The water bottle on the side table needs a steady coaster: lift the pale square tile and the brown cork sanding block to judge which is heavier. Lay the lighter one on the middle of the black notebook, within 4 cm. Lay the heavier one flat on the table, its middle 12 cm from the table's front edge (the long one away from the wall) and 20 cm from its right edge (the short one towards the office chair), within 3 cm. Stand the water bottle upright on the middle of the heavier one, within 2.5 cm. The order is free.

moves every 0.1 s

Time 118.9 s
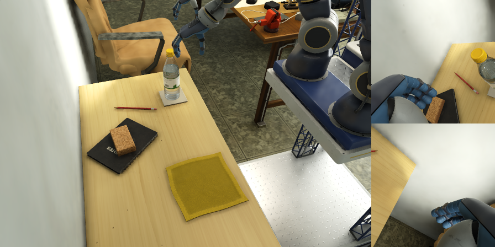C545 R502625534500600500400500506078t513494604i518585605m503585605r489585602e569528487 L504615449500600500600500494059t513497605i518425605m503425605r489425603e597526430

hold
L501499500
hold
hold
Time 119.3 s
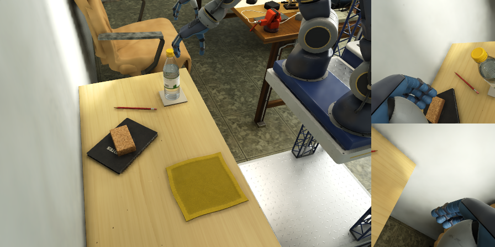C545 R502625534500600500400500506078t513494604i518585605m503585605r489585602e569528487 L504615449500600500600500494059t513497605i518425605m503425605r489425603e597526429

hold
L501499499
hold
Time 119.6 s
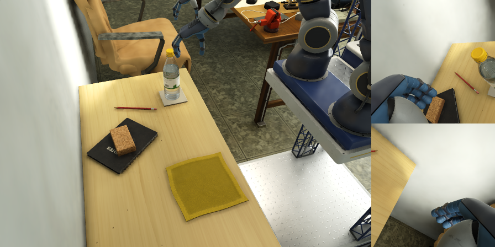C545 R502625534500600500400500506078t513494604i518585605m503585605r489585602e569528487 L504615449500600500600500494059t513497605i518425605m503425605r489425603e597526429

hold
hold
hold
hold
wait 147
done
